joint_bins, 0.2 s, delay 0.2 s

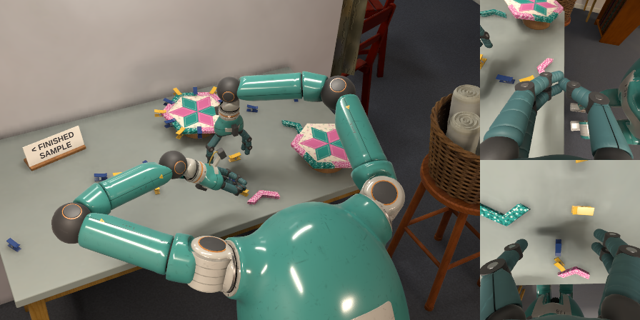R joints 140 44 -100 79 116 -81 147, 566 -44 871, -3 -1 -100, 4 -100 1, 102, tips 0 -60 146, 12 59 147, -12 59 147. L joints 107 81 -66 132 -59 38 -111, 384 7 919, -7 -81 -58, -99 -1 12, 0, tips 0 6 145, 12 -2 146, -12 -3 146. Torso joints 323. Base. Camera -749 641 2182, 65 -36 -67, -45 -89 5

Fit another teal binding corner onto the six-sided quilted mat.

124 98 129 85 130 122 119 208 128 128 128 128 128 128 128 128 128 128 128 127 128 127 128 128 0 128 128 128 128 128 128 128 128 128 129 128 128 128
